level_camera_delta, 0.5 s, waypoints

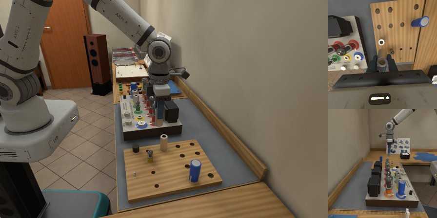R -8 334 578, 0 100 0, 24 0 -97, 27. Base. Camera 532, 1 48 88, 100 -3 0

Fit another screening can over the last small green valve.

R419484679500500500473 B500500500
